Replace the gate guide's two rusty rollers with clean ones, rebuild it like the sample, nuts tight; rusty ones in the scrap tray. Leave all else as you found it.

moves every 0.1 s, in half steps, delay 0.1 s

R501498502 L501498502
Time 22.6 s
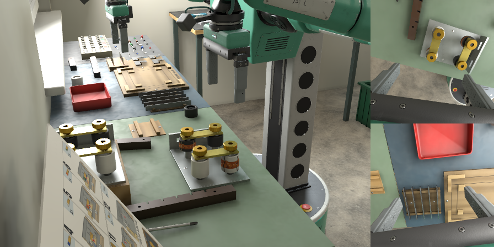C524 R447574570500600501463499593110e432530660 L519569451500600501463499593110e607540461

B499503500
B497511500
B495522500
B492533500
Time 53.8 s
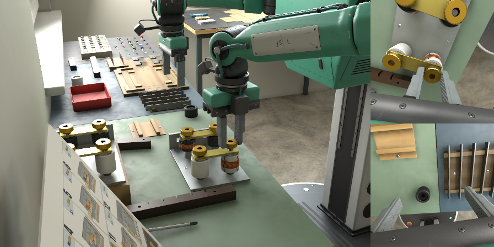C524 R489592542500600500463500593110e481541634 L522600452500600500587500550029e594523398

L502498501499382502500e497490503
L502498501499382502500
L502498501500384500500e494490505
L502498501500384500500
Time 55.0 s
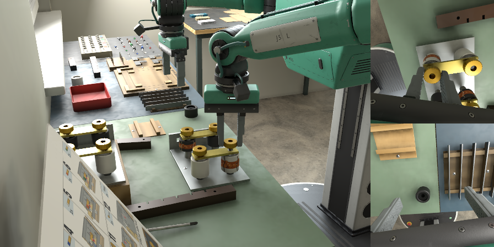C524 R489592542500600500463500593110e481541634 L522600452500600500400500496029e593517399

L502494501500432500500
hold
hold
hold
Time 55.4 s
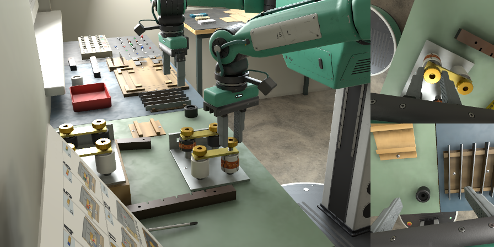C524 R489592542500600500463500593110e481541634 L522599452500600500415500447029e593515400

L501482502
L501466502500508500500
L501466502500546500500e506490502
L501476504500588500500e499496502
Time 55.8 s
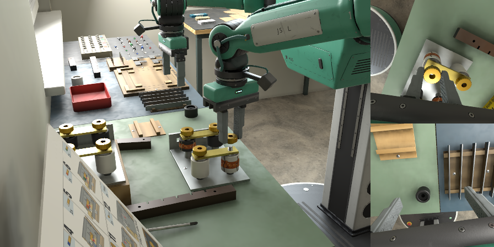C524 R489592542500600500463500593110e481541634 L522596452500600500414500449029e594514400

L497482510500608500500e494504500
L495484515500612500500e486504504
L496490520501612498500e484506504
L495492522500610500500e479508506
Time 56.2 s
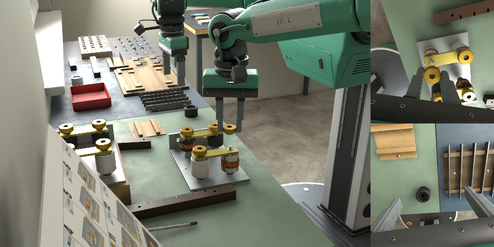C524 R489592542500600500463500593110e481541634 L521592453499600500402500521029e594514400

L495494524500612500500e478510504
L495496524498612499500e475510505
L495500522498610499500e477510506
L495502522500610500500e477510508
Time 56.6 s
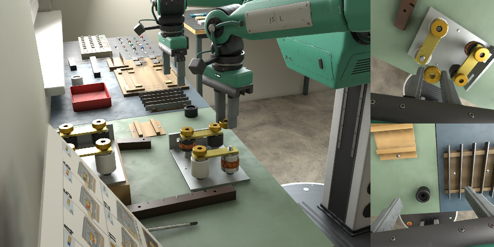C524 R489592542500600500463500593110e481541634 L520591458500600500452500587029e590515401

L495506522500610500500e477512506
L494510519500612500500e478516504
L498514514500614500500e482516503
L500522508500604500500
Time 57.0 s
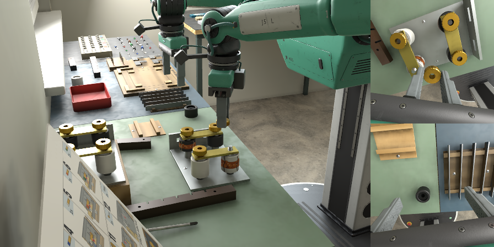C524 R489592542500600500463500593110e481541634 L518592462500600500533500594029e585518402

L501548504500564500500
L499576502
L500582500
L502574501499500502500e480530504
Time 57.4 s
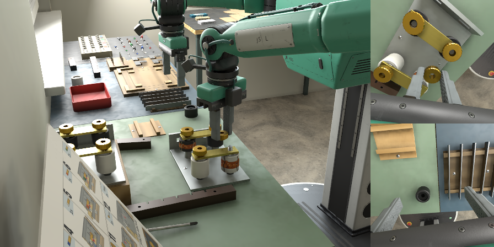C524 R489592542500600500463500593110e481541634 L518603464500600500575500566029e582524402

L504550501
L501528502
hold
L502502501
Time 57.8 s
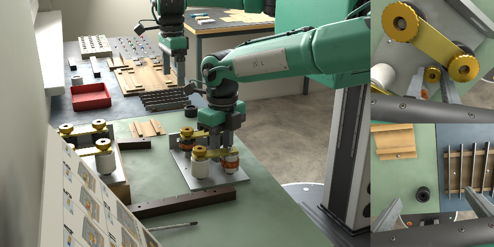C524 R489592542500600500463500593110e481541634 L518615464500600500575500566029e580529402

hold
hold
L501496502500500500512
hold
L502498501
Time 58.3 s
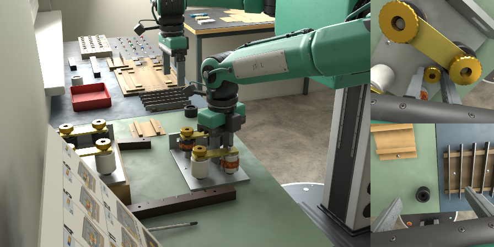C524 R489592542500600500463500593110e481541634 L518616464500600500575500566039e580530402

hold
L502494501
L502468501
L502436501
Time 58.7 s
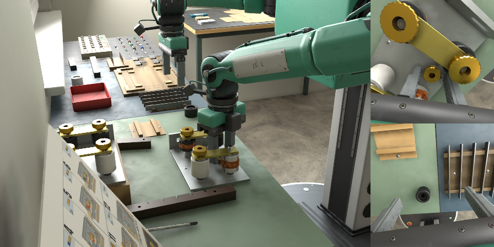C524 R489592542500600500463500593110e481541634 L518615464500600500575500566041e580529402

L502412501
L500404500500508500500e513454506
L495420494498542499500
L490444486498580499500
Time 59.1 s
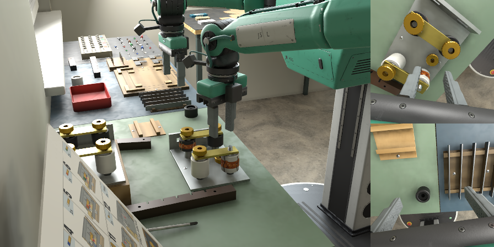C524 R489592542500600500463500593110e481541634 L518596463499600500579501561041e584522402

L481466473501598498500
L473478465501602498500e501508498
L470490461500602500500e498506499
L470498461500602500500e494510500
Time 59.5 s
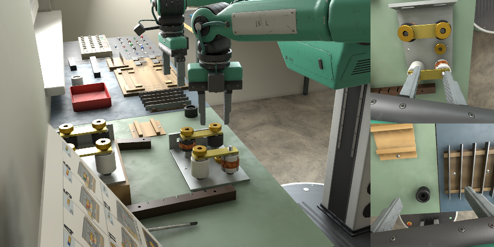C524 R489592542500600500463500593110e481541634 L513589457500600500600500493041e585521401

L472506462498602499500
L473516465498600501500
L479528473499602502500e492526498
L487536481500602500500e492526498
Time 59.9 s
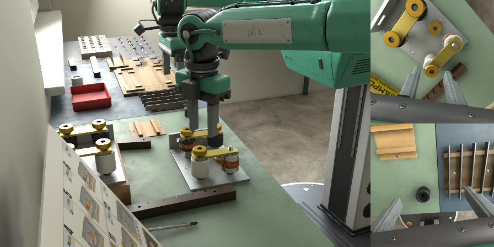C524 R489592542500600500463500593110e481541634 L506592449500600500567500425041e584525401

L494534494500602500500e492520500
L498528499499596502500e494516500
L501522502499558502500
L503520503500520500500
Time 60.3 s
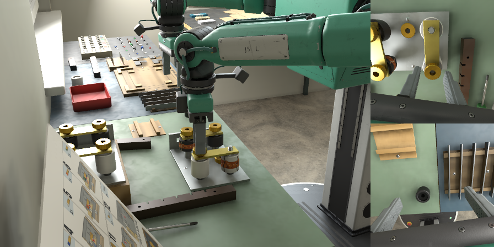C524 R489592542500600500463500593110e481541634 L505599447500600500502500400041e583529400

L502512501
hold
hold
hold
L502498501499500502460
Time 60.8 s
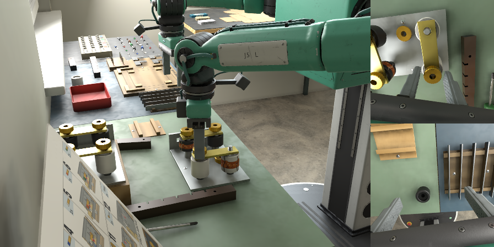C524 R489592542500600500463500593110e481541634 L505602447500600500498500400041e583531400

hold
L501498502500500500500
hold
L501498502500474500500
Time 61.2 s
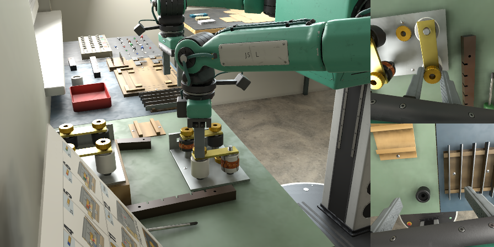C524 R489592542500600500463500593110e481541634 L505602447500600500498500400029e583531400

L502498501500426500500
L502498501500392500500e498494501
L502498501500382500500
L502498501500380500500e498496501
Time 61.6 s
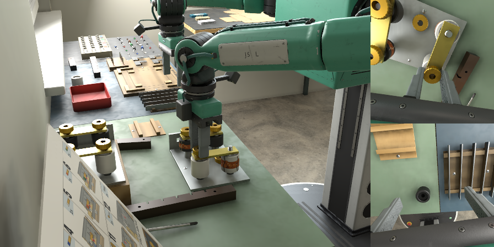C524 R489592542500600500463500593110e481541634 L505602447500600500554500416029e583530400

L501498502502382501500
L501498502502382501500e497492503
L501498502499382502500
L501498502499382502500e498496501
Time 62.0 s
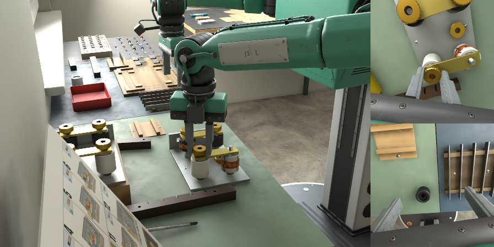C524 R489592542500600500463500593110e481541634 L505602447500600500599500490028e583529400

L501498502501382502500
L501498502501382502500e497492503
L501498502499382502500
L499498502499380502500e494490505
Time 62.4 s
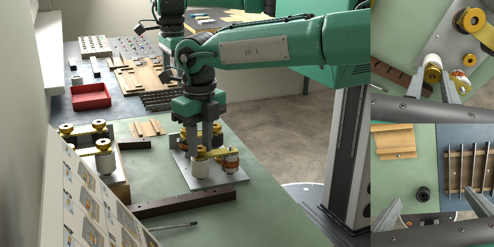C524 R489592542500600500463500593110e481541634 L505602447500600500570500571028e583527401

L499498502499380502500
L500498500499382502500e498496501
L500498500499384502500e497492503
L500498500499384502500
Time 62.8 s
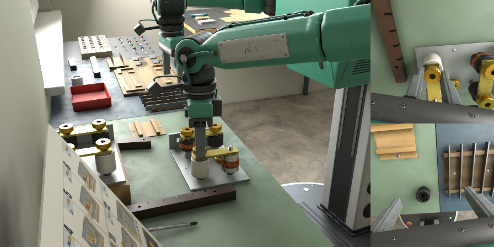C524 R489592542500600500463500593110e481541634 L505602447500600500487500599028e583525401

L500498500499382502500e497492503
L500498500499382502500
L500498500499380502500e497490503
L500498500499380502500
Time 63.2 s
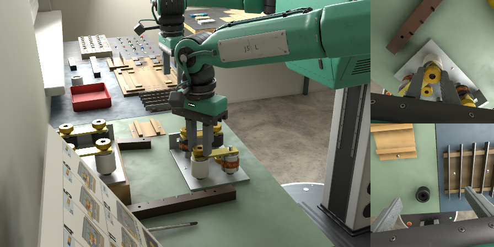C524 R489592542500600500463500593110e481541634 L505602447500600500415500553028e582524402

L500498500499380502500e496486505
L501498498499382502500
L501498498499382502500
L502498499499408502500e496490505
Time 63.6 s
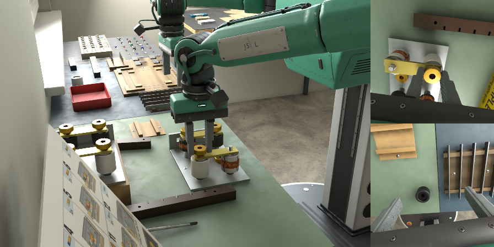C524 R489592542500600500463500593110e481541634 L505601447500600500406500466028e582521402

L502498499498456501500
L502498499498488501500
hold
hold
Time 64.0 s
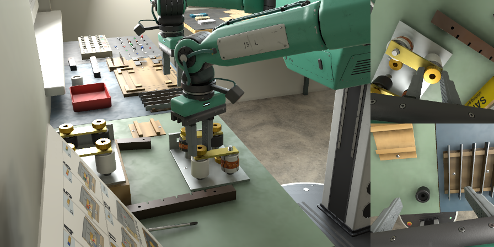C524 R489592542500600500463500593110e481541634 L505601447500600500421500439028e582519403

L502498499499550502512
L502498499500600500500
L502498501498618499500e497514497
L499498502498620501500e496508499
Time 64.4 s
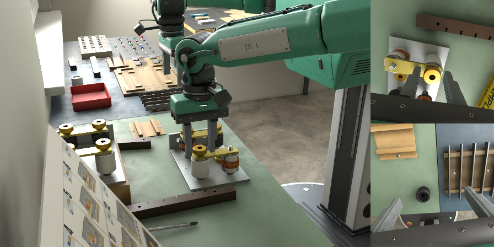C524 R489592542500600500463500593110e481541634 L505601447500600500402500482040e583521402

L501498502500618500500
L502498501500618500500e496508501
L502498501500618500500
L501498502498618499500
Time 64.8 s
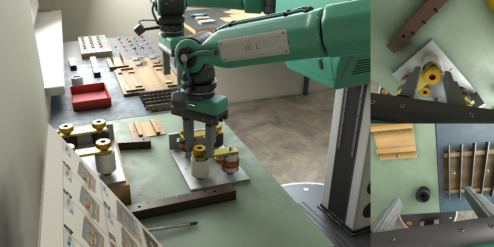C524 R489592542500600500463500593110e481541634 L505601447500600500425500566040e583523402

L502500501498618499500e496512499
L502498501500618500500
L502498501500618500500e496508501
L502498501498618499500
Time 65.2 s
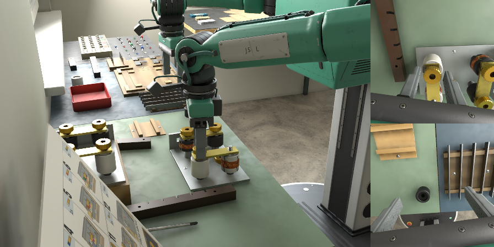C524 R489592542500600500463500593110e481541634 L505601447500600500505500600040e583526401

L501498502498618499500e496506501
L501498502500616500500
L499498502500616500500
L502498501500618500500e496508501
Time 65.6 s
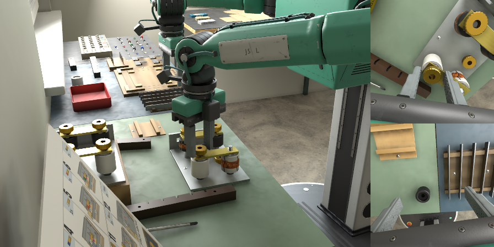C524 R489592542500600500463500593110e481541634 L505601447500600500581500559040e583527401

L502498501498620499500
L502498501498620499500e496506501
L502500501500618500500
L501498502500618500500e498506499
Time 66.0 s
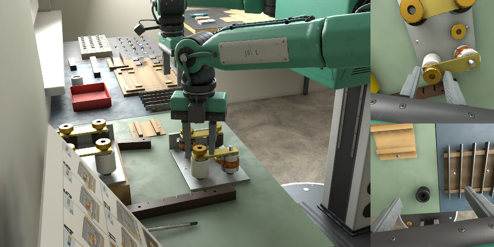C524 R489592542500600500463500593110e481541634 L505602447500600500596500473040e583529400

L501498502500618500500
L501498502500618500500e496506501
L502498501500618500500
L502496501499610502500e498502501
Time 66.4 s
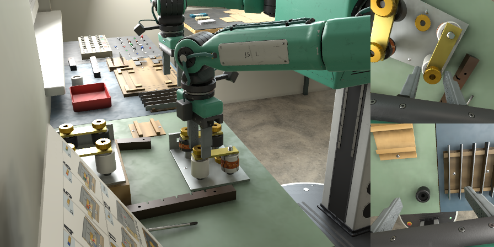C524 R489592542500600500463500593110e481541634 L505601447500600500539500408040e583530400

L502498501499568502500
hold
L502498501500502500500
hold
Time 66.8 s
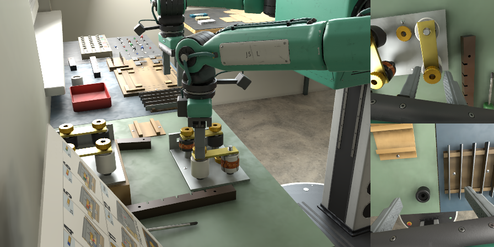C524 R489592542500600500463500593110e481541634 L505601447499600500498500400040e584530400

L502498501500492500481
L501498502500450500500
L499498502500406500500
L500498500500386500500e493494504
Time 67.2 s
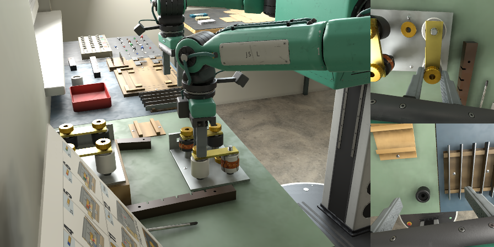C524 R489592542500600500463500593110e481541634 L505601447500600500524500403029e584531400

L500498500500382500500
L500498500500380500492e494490505
L500498500500382500500
L500498500500382500500
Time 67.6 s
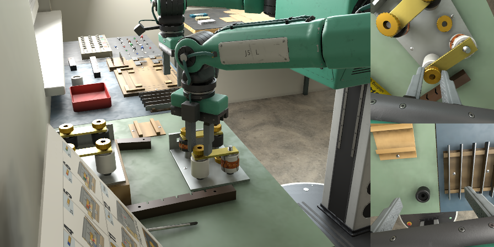C524 R489592542500600500463500593110e481541634 L505601447500600500590500457029e583529400

L500498500499380502500e495496503
L500498500499382502500
L502498501500382500500e497488503
L502498501499382502500
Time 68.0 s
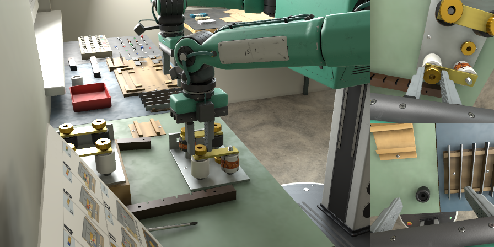C524 R489592542500600500463500593110e481541634 L505601447500600500590500544029e583528401

L502498501499382502500
L502498501499382502500e497492503
L502498501499382502500
L502498501499380502500e497490503
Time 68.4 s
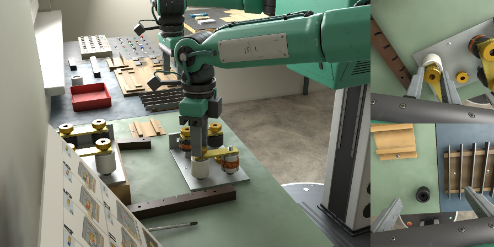C524 R489592542500600500463500593110e481541634 L505601447500600500521500598029e583526401

L502498501500382500500
L502498501500382500500e494490505
L502498501499380502500
L502498501499382502500e497492503
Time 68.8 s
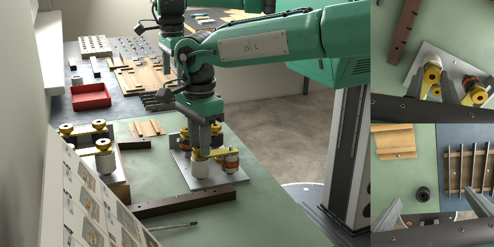C524 R489592542500600500463500593110e481541634 L505601447500600500437500577029e583524402

L502498501500382500500
L502498501500382500500e494490505
L502498501499382502500
L502498501499382502500e496488505
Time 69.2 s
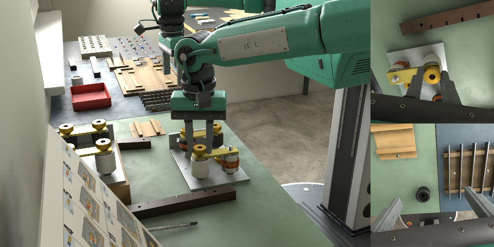C524 R489592542500600500463500593110e481541634 L505601447500600500400500498029e582522402

L502498501499392502500
L502498501499432502500
L500498500499476502500
hold
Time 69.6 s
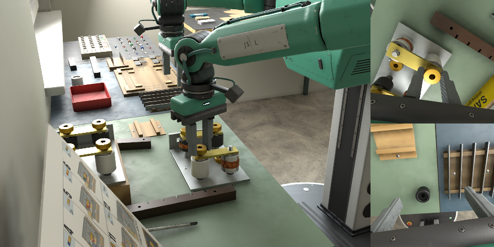C524 R489592542500600500463500593110e481541634 L505601447501600500420500440029e582520403

hold
L500498500499550502512e498504499
L500498500499600502500
L502498501500618500500e499510498
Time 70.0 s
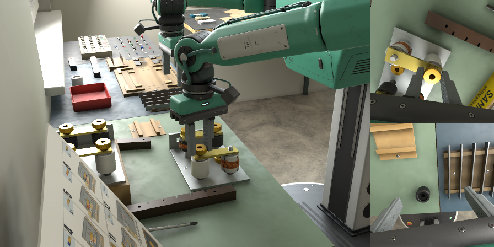C524 R489592542500600500463500593110e481541634 L505601447500600500404500472041e582521402

L503500503500618500500
L501498502500616500500e496512499
L502498501500618500500
L500498500500620500500e496512499
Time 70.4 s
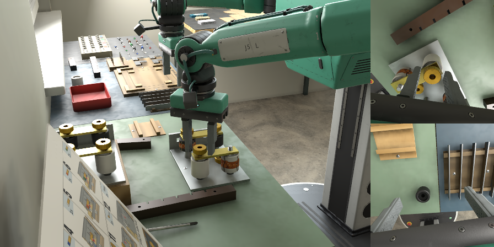C524 R489592542500600500463500593110e481541634 L505601447500600500412500547041e583523402

L502500501498618499500
L501498502498616499500e496506501
L501498502500618500500
L502498501500620500500e498508499
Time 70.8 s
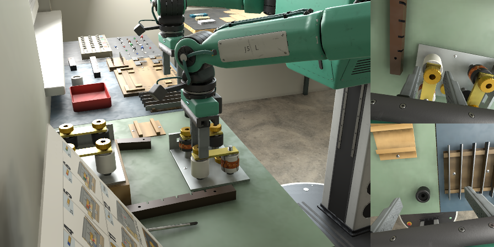C524 R489592542500600500463500593110e481541634 L505601447500600500482500598041e583525401

L502498501500618500500
L502498501500618500500
L502498501498616499500e496506501
L502498501498618499500
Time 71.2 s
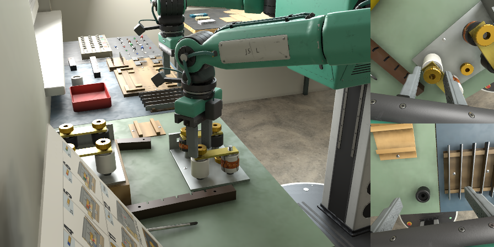C524 R489592542500600500463500593110e481541634 L505601447500600500566500575041e583527401

L501498502500620500500e496508501
L501498502500618500500
L502498501500618500500e496508501
L502498501500618500500
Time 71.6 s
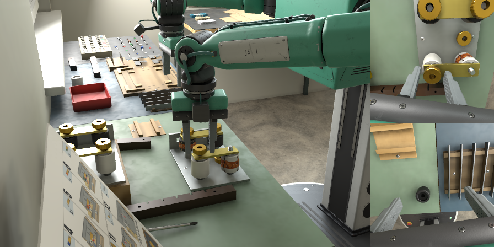C524 R489592542500600500463500593110e481541634 L505601447500600500600500495041e583528400

L499498502500618500500e496506501
L501498502498620499500
L502498501498620499500e496506501
L502498501500616500500
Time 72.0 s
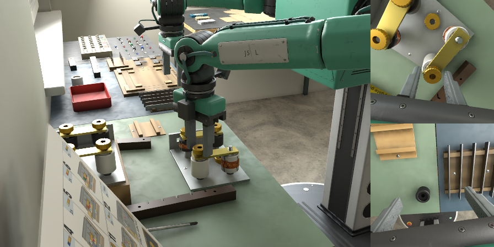C524 R489592542500600500463500593110e481541634 L505601447500600500558499419041e583530400

L502498501500610500500e498508499
L502500501500568500500
hold
hold
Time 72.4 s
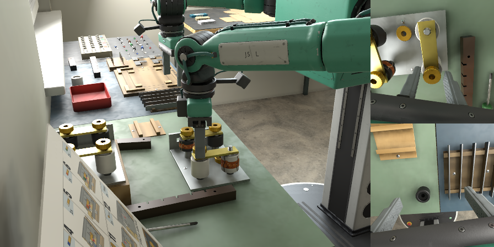C524 R489592542500600500463500593110e481541634 L505601447500600500498500400041e583531400

L501496502500500500500
hold
L501498502500492500481
L502498501500450500500e498498501
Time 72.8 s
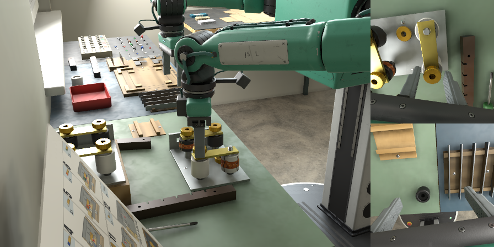C524 R489592542500600500463500593110e481541634 L505601447500600500499500400040e583531400

L502498501499406502500
L502498501499386502500e497490503
L502498501502380501500
L502498501500380500492
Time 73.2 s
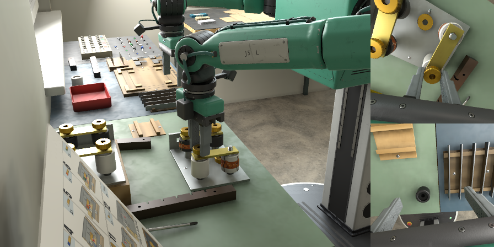C524 R489592542500600500463500593110e481541634 L505601447500600500563500422029e583530400

L502498501500382500500e495496503
L502498501500384500500
L502498501499382502500e494490505
L502498501499382502500
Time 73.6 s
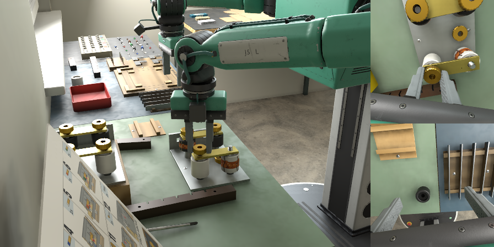C524 R489592542500600500463500593110e481541634 L505601447500600500600500501029e583529400

L502498501500382500500e495496503
L502498501500380500500
L502498501499382502500e494490505
L502498501499380502500
